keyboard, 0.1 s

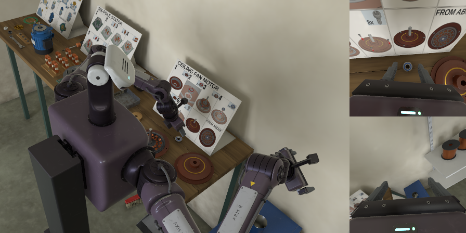R 465 840 715, 66 57 49, 35 33 -87, 110. L 126 1194 1231, 37 90 24, 55 0 -83, 56. Base. Camera 1266, 6 67 74, 100 -9 0

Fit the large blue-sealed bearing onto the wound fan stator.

L> f10 s1
